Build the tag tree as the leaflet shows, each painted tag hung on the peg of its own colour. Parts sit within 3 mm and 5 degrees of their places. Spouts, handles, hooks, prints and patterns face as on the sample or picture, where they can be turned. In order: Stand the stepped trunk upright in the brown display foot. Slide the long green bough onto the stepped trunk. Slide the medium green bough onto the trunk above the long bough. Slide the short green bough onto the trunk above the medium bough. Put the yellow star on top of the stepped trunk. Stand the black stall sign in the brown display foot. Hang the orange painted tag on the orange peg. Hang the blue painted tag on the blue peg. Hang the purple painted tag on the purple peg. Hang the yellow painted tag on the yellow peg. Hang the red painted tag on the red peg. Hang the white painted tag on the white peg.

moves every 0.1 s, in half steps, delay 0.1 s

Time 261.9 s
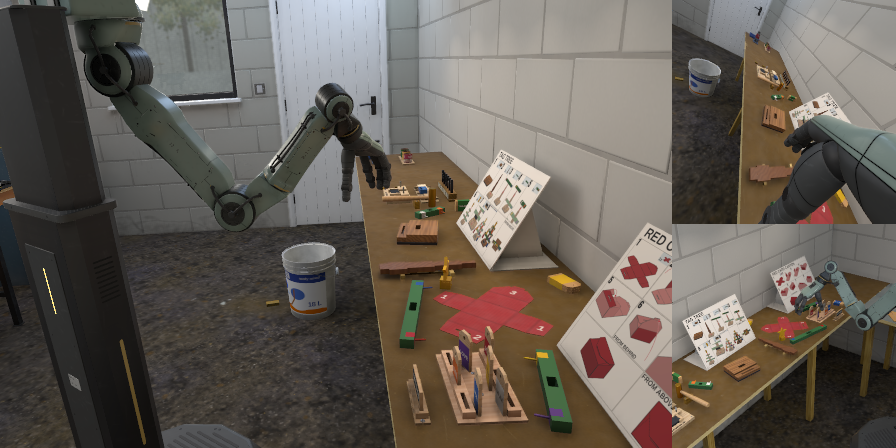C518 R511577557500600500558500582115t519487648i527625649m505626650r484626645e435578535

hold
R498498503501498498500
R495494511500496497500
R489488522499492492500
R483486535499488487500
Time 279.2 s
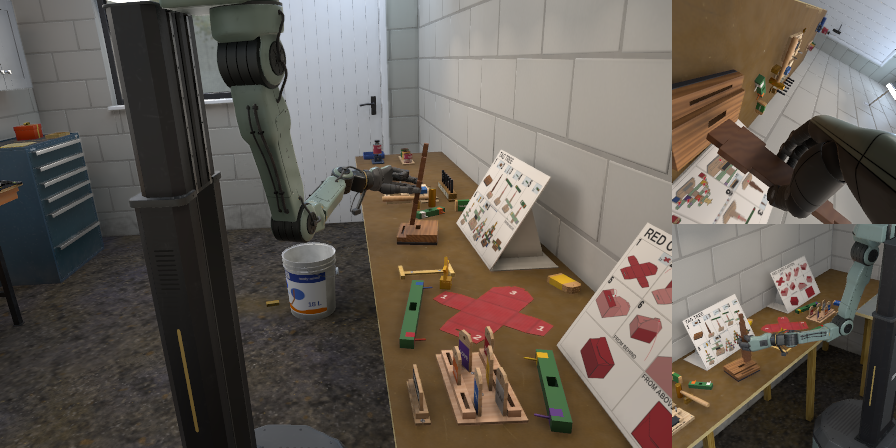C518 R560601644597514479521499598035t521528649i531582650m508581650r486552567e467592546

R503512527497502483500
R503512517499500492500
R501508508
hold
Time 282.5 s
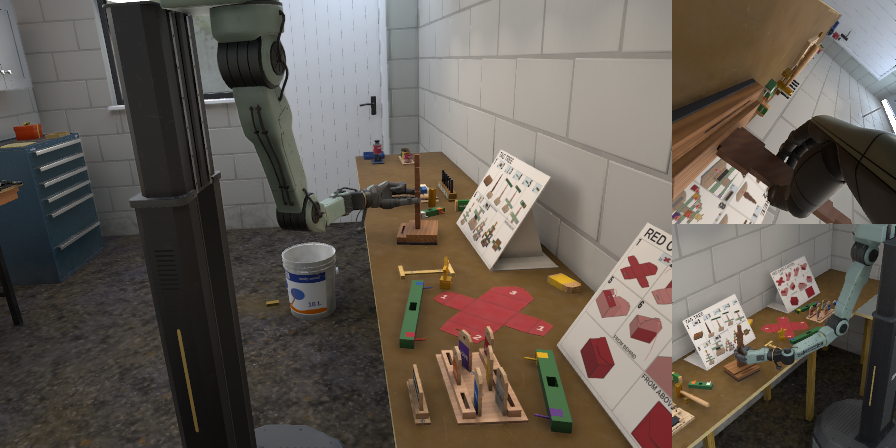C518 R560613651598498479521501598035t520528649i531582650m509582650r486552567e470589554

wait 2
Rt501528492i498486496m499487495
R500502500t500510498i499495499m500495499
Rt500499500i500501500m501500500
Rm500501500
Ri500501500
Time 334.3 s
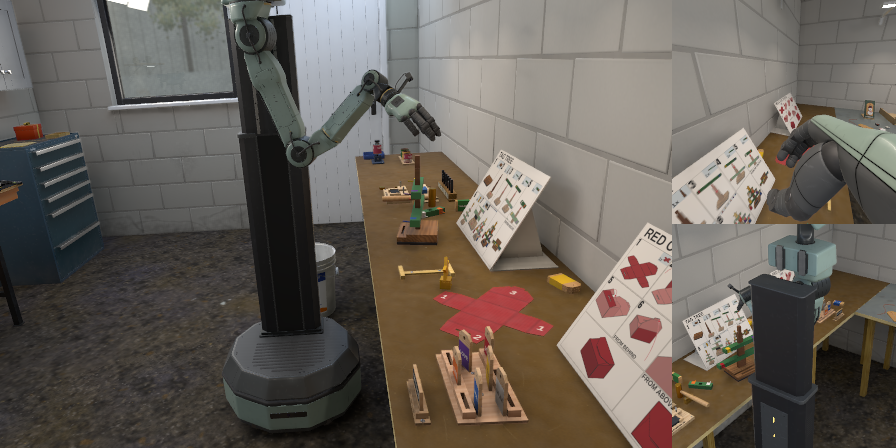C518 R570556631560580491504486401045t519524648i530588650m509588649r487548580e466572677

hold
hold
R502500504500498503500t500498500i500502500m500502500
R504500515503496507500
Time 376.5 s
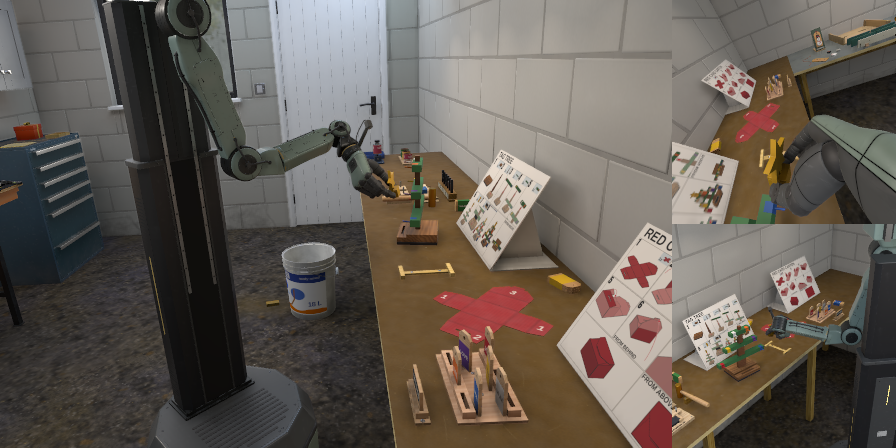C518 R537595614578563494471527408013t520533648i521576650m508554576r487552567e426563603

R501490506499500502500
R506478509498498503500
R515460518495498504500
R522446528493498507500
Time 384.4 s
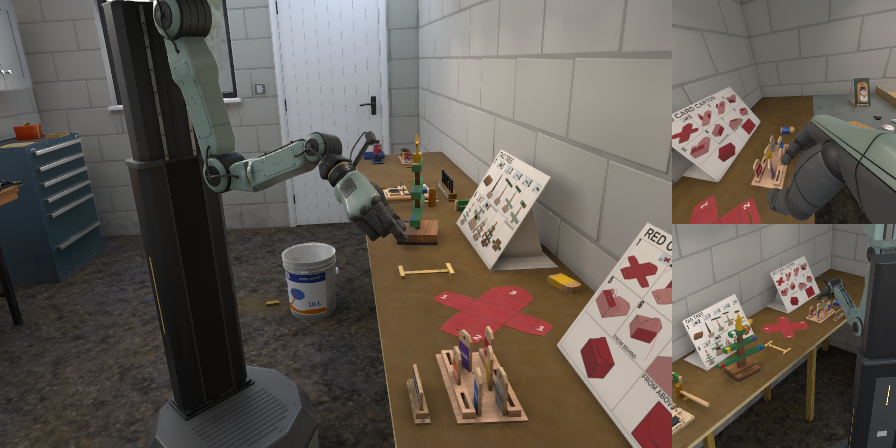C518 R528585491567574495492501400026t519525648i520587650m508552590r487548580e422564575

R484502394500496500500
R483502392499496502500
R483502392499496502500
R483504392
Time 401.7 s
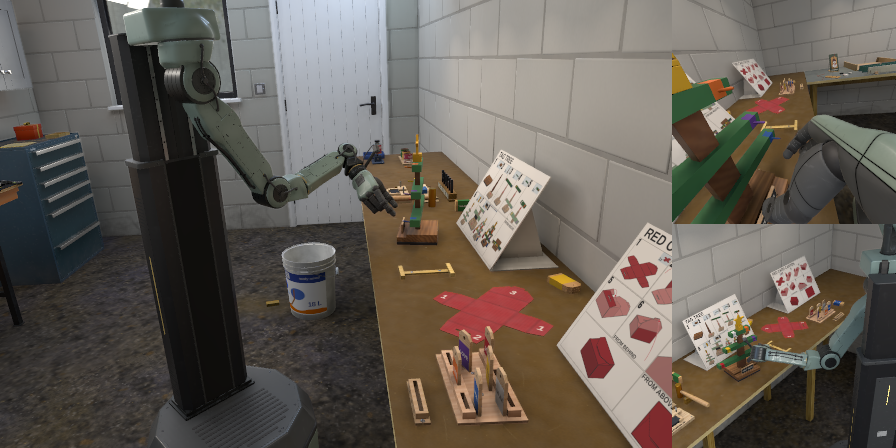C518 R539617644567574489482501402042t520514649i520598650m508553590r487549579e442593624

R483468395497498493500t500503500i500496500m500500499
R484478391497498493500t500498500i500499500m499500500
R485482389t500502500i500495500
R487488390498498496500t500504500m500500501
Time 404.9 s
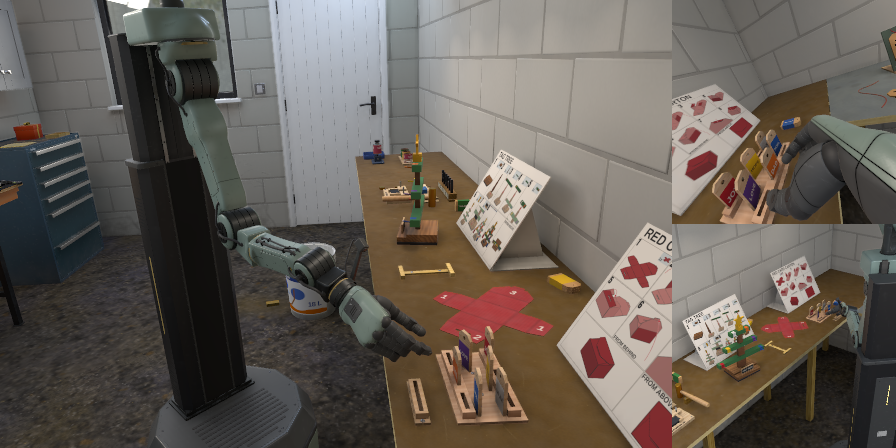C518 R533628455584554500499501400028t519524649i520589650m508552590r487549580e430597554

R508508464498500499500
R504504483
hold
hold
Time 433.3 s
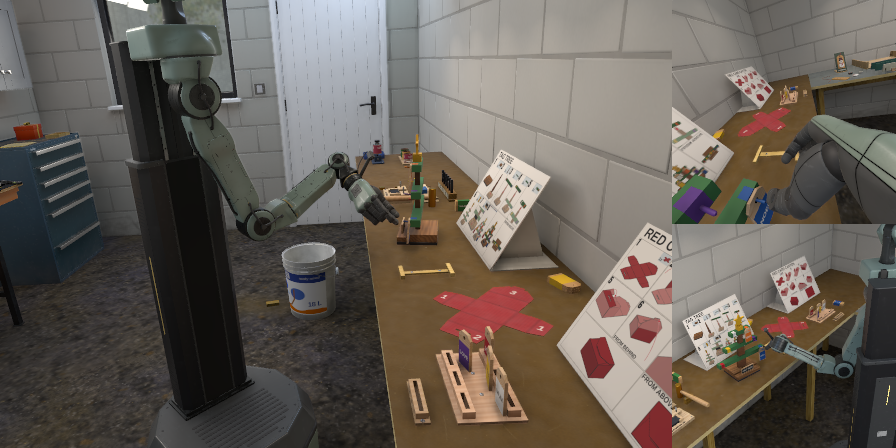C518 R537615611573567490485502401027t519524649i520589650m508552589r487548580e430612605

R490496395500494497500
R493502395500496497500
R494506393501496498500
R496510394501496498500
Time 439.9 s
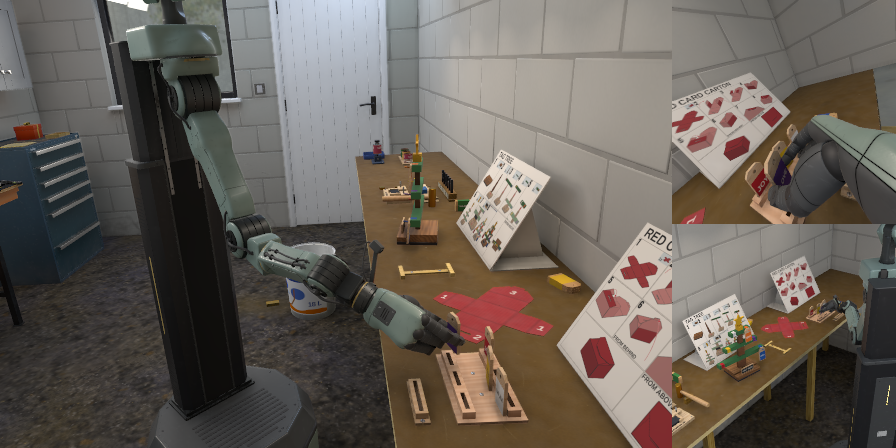C518 R547626460582553521525499403021t520529649i520584650m508554575r487551567e438600544

R494474579502508501500
R492472595502508501500
R492476602499508502500
R490478605499508502500
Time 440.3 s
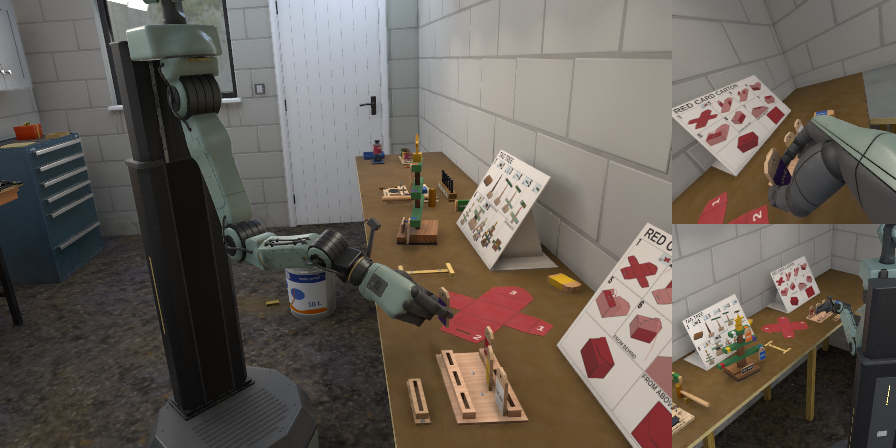C518 R545620478582554516519500402021t520529649i520584650m508554575r487551567e432608557

R490482605502508501500
R491484606502506501500
R491486606502506501500
R491488606500506500500
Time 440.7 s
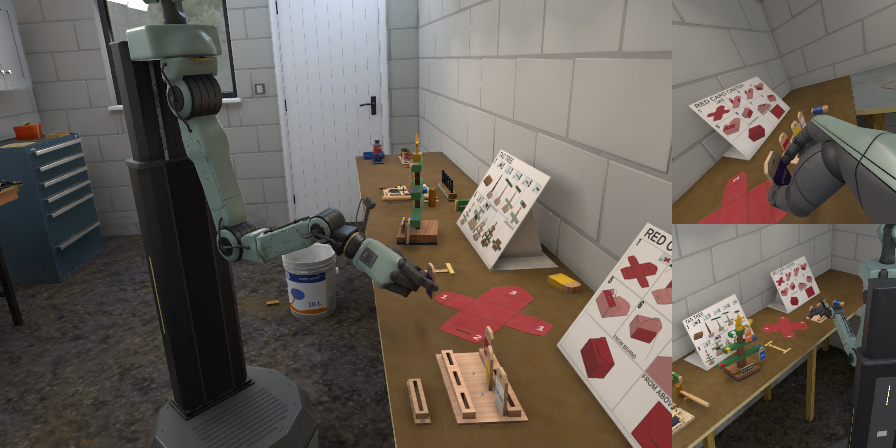C518 R543616501583555510512500401021t520529649i520584650m508554575r487551567e424613572

R490490605500506500500
R490492605502506501500
R491492606502504501500
R493494607502504501500
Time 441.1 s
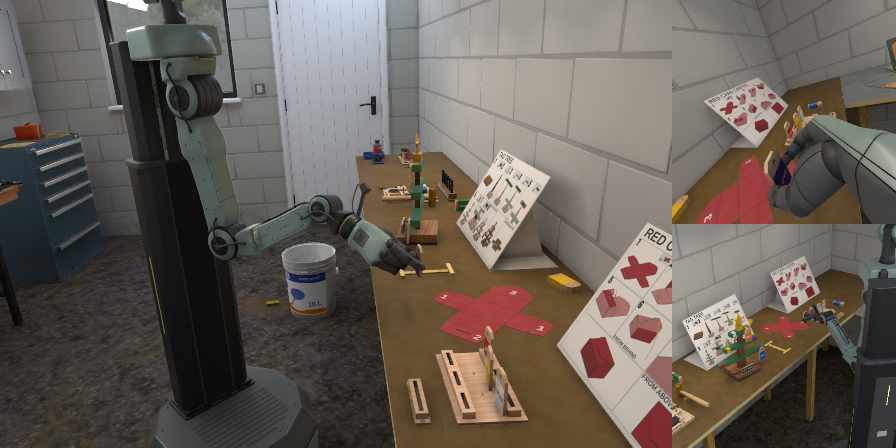C518 R540614523583556505506500400021t520529649i520584650m508554575r487551567e416616583

R493496607502506501500
R493496607500506503500
R493496607500504503500
R493498607502504501500
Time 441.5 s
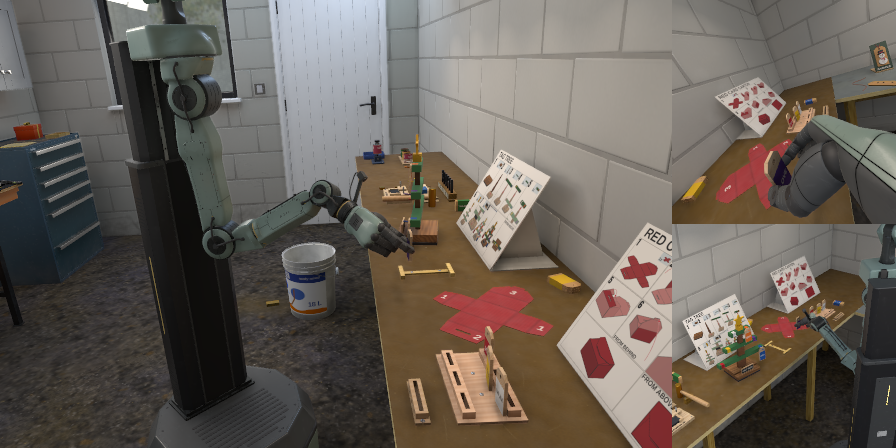C518 R538612546582557501501500400021t520529649i520584650m508554575r487551567e410617588

R496498607502506501500
R497498608500506503500
R497498608500504503500
R499498609500504503500
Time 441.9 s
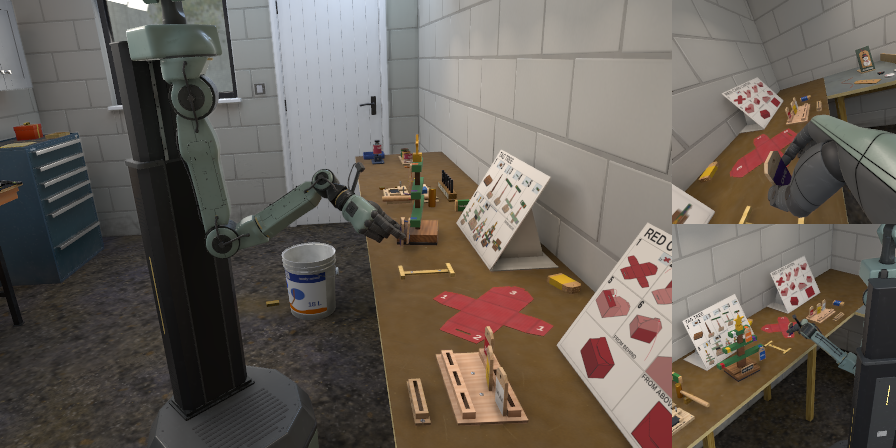C518 R536611569582557496495500400021t520529649i520584650m508554575r487551567e409617589

R499500609500506503500
R502500609502506501500
R503500610500506503500
R504498608502506504500
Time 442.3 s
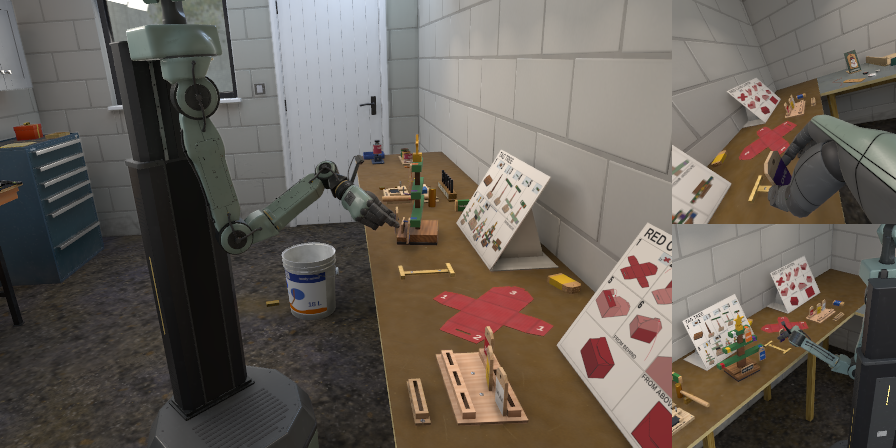C518 R535611593582557492490500401021t520529649i520584650m508554575r487551567e416616594

R506498609502506504500
R511498610500508503500
R514496608500508503500
R518496603502508504500
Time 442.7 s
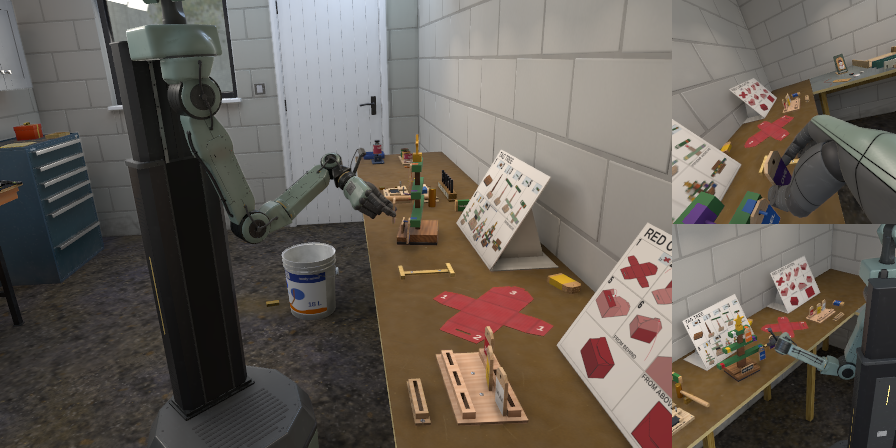C518 R536610616580558486483500401021t520529649i520584650m508554575r487551567e427613605

R521496588502508504500
R522494569500506503500
R522498538500502503500
R520500509
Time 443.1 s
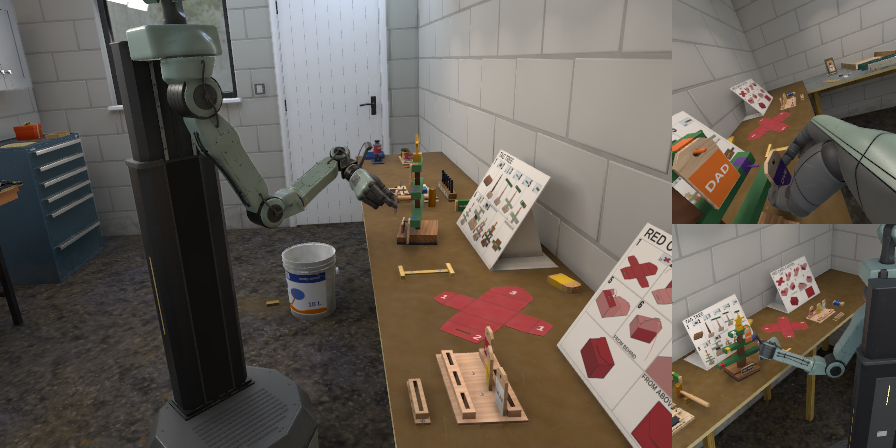C518 R540609633578559481477500403021t520529649i520584650m508554575r487551567e438606619

R514502498
hold
R500500500
hold
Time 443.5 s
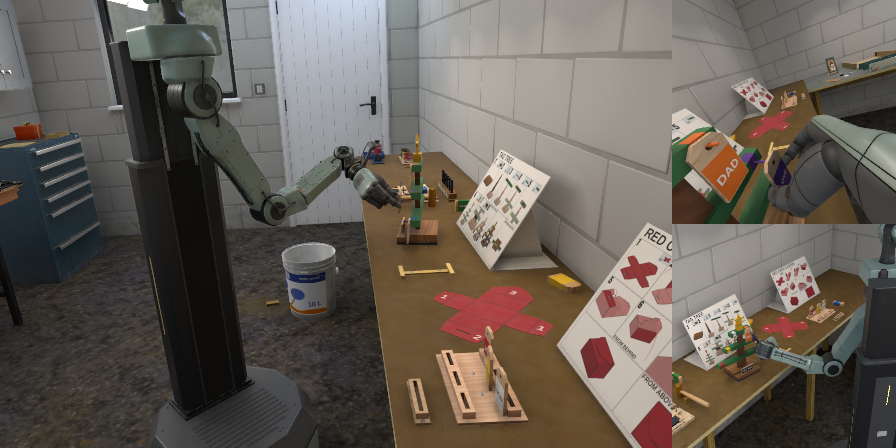C518 R543609633578560482478500403021t520529649i520584650m508554575r487551567e440605620

hold
R505498496
R511498495500500497500
R514500498
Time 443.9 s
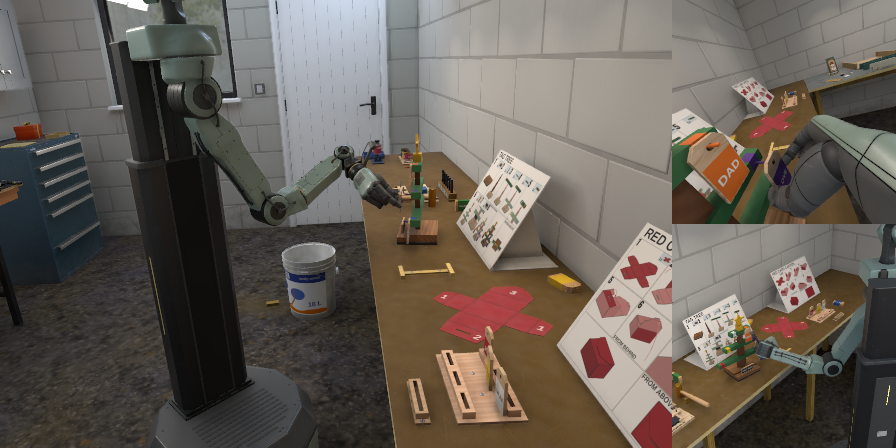C518 R543609633578560482478500403021t520529649i520584650m508554575r487551567e441604620

R516502499498500496500
R517502497
R515502496500500497500
R515502496501500496500
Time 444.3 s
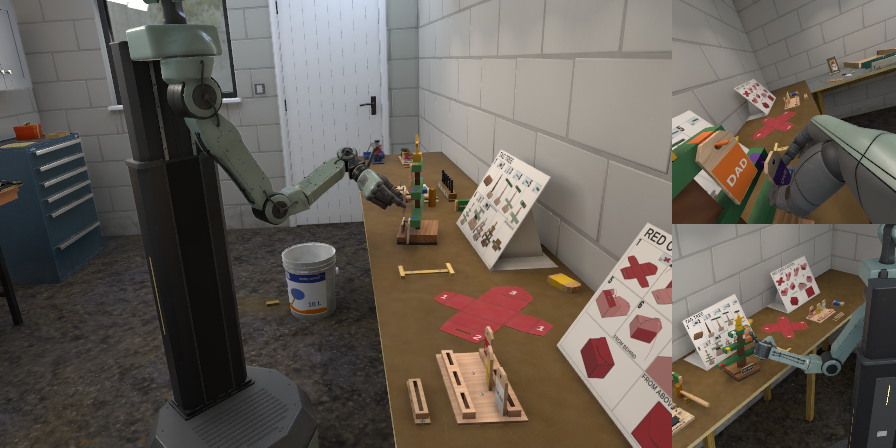C518 R547609632580558481478499403021t520529649i520584650m508554575r487551567e442604621

R516502494
R515502496500500497500
R511502498
R506500499
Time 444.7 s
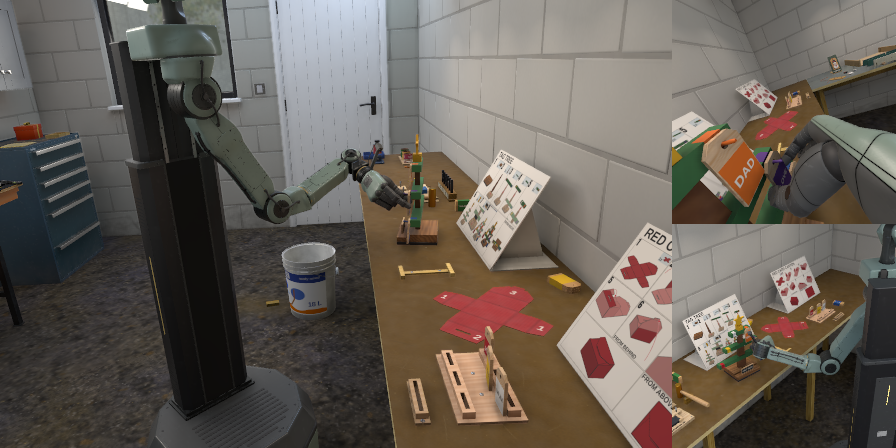C518 R550610631581556481477500403021t520529649i520584650m508554575r487551567e444603620

hold
hold
hold
hold
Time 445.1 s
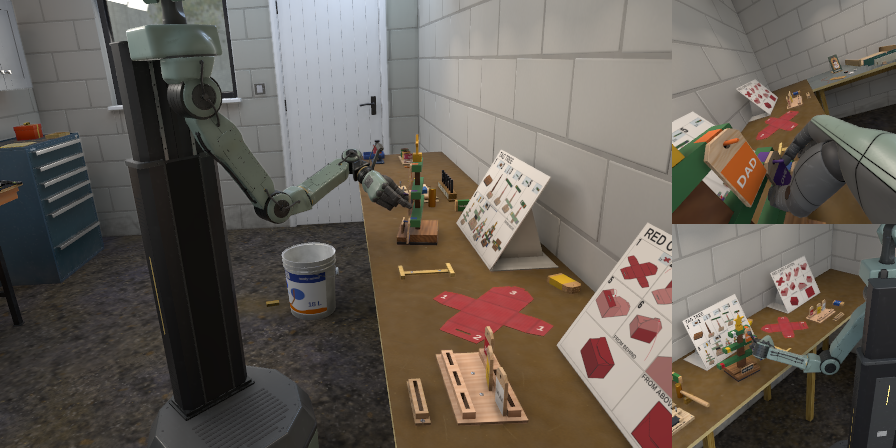C518 R551610631581556481478500403021t520529649i520584650m508554575r487551567e444603621

R500502500
Rt501509498i501491498
R500502500t500503500i500497500
Rt500499500i500501500
hold
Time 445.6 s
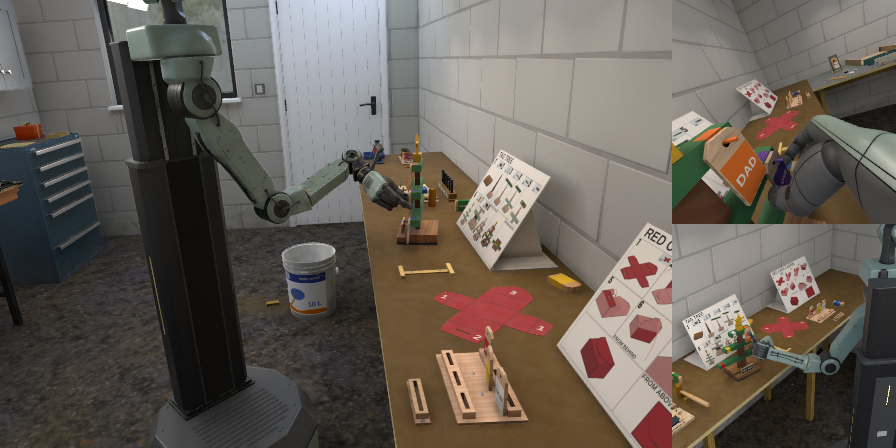C518 R551610631581556481478500403022t520528649i520585650m508554575r487551567e444603621

Rt500499500i500501500
Rt500499500
Rt500497500i500503500
Rt500494500i500506500m500499504r500499504
Ri500505500m500498508r500497507
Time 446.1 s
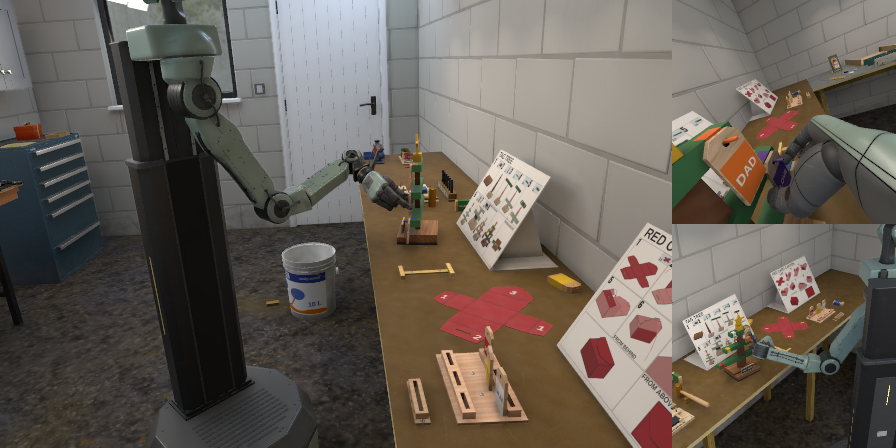C518 R551610631581556481478500403026t519526649i520587650m508554575r487551567e444603621

Rm500499510r500497508
Rm500499508r500499507
Rm500500506r500500505
R497498500r500500504
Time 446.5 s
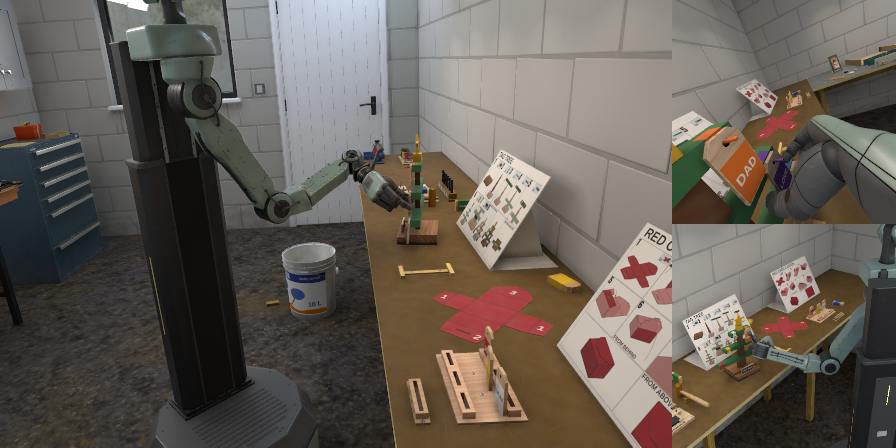C518 R551610631581556481478500403032t519521649i520591650m508552586r487548577e444603621

R492492501m500501502
R480486503t500502500i499498500
R463476504t500504500i500496500
R446472496t501508499i501492499m500500498r500501498
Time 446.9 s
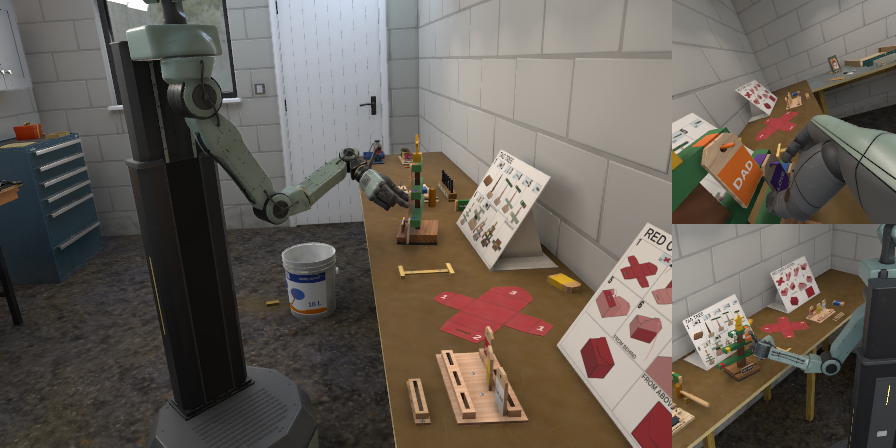C518 R548608632581556482478500402031t519522649i519591650m508553589r487548579e443603620

R435478467t500501500i500498500m500500501r500500501
R429488438499500502500i500501500r500500501
R432494416500498503500i499503500
R442494405
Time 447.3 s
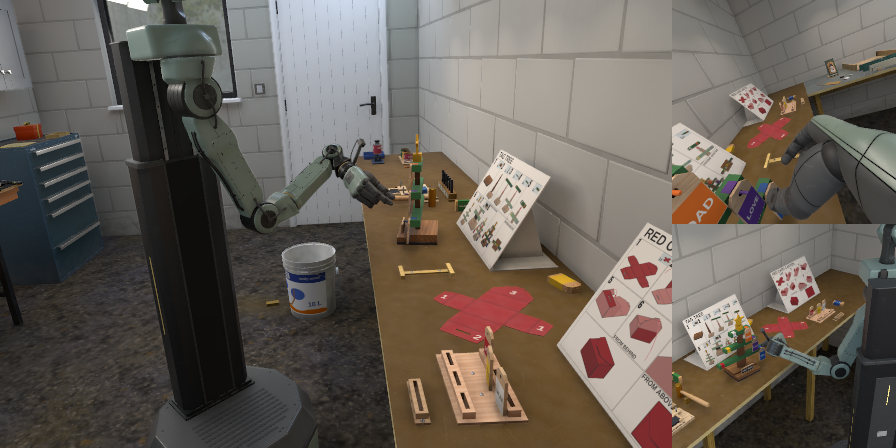C518 R533604623581557482479500402027t520524649i520588650m508552589r487548580e433609614

R453496401499500502500
R459498398
R466498395499502502500
R473500393
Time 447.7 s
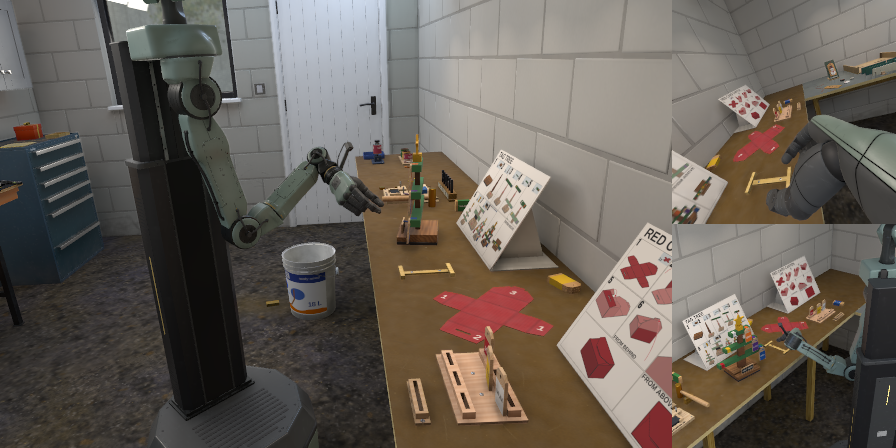C518 R523603601580558484480500402028t519523649i519588650m508553590r487548580e420615600

R478500392499500502500
R483500392
R486502392
R488504392500502500500
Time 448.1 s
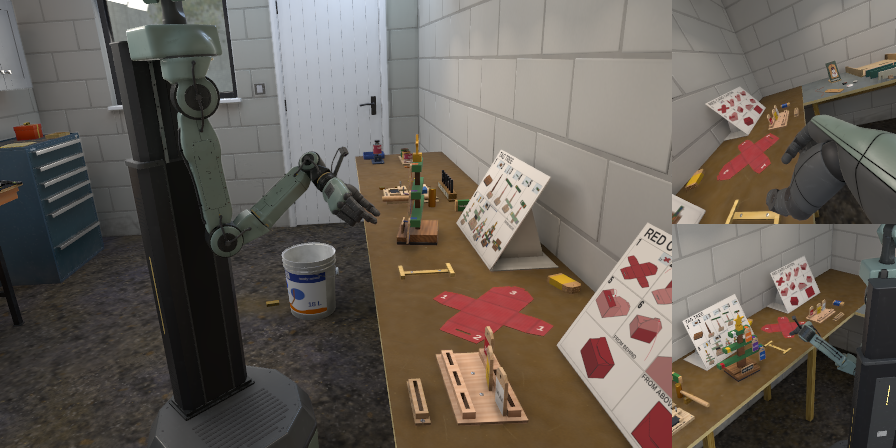C518 R519603577579559484481500402028t519523649i519588650m508553590r487548580e409617591

R492504394499500502500
R496504394499500502500
R500506395
R503506395500502500500
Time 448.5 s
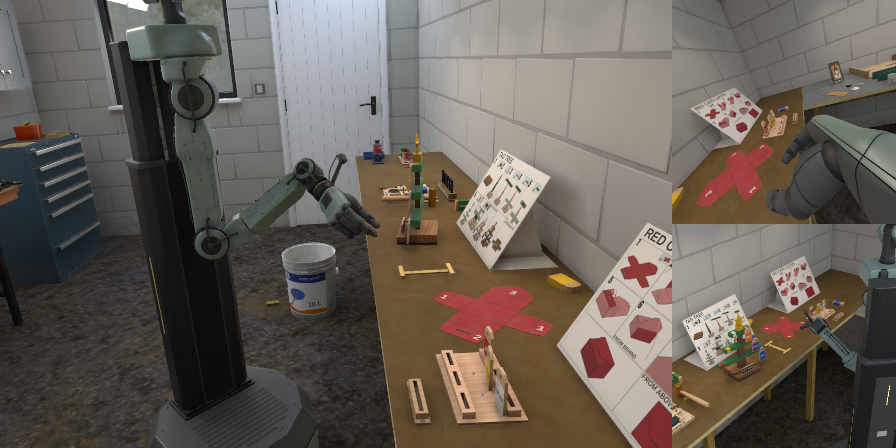C518 R518604554579560485482500402028t519523649i519588650m508553590r487548580e402617588

R504508393
R507508393499500502500
R511510390
R514512390
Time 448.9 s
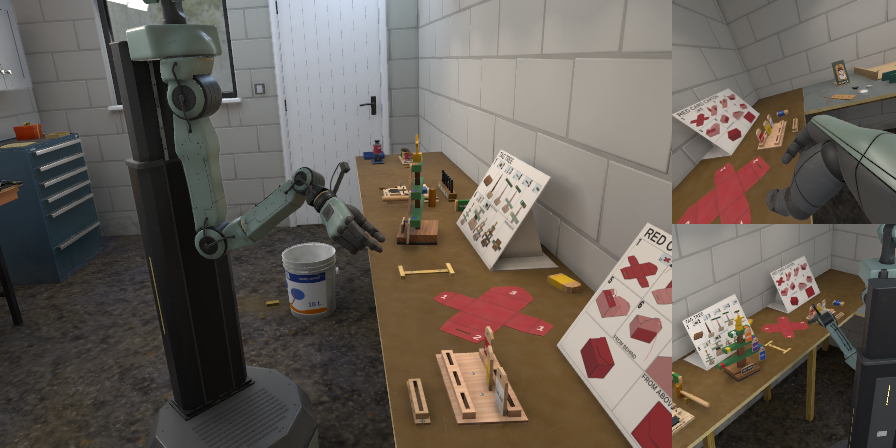C518 R519606531578561486482500402028t519523649i519588650m508553590r487548580e404617589

R517514389499502502500
R520516392
R522516393
R524516392499500502500
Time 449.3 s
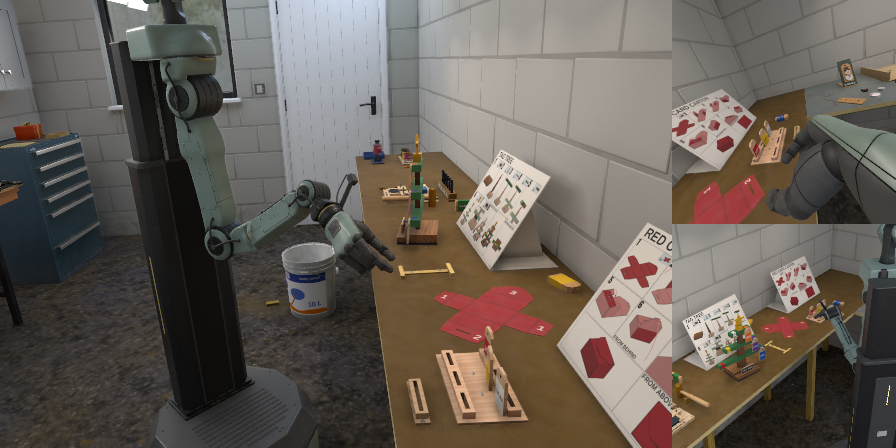C518 R523609508578561486482500402028t519523649i519588650m508553590r487548580e413616584

R529518393
R530522394
R535524398502502501500
R539524400500500503500
